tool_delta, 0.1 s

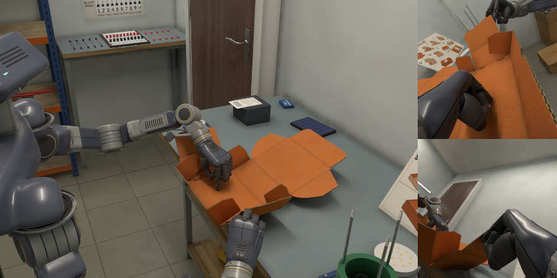R 78 631 780, 20 26 95, 11 -96 24, 0, tips 21 44 80, 18 46 124, 6 43 74, -10 40 66, -22 39 60. L 22 712 1038, 11 97 -20, -66 23 72, 0, tips 21 -44 80, 16 -52 126, 7 -43 74, -10 -40 66, -22 -38 60. Base. Camera 727, 0 47 88, 100 0 0

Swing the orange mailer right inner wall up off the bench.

R517528517515518498500t500500500i500501501m500500501r500500500l500500500 L499501511498500500500t500500500i498491502m500500500r500500500l500500500 B500500500
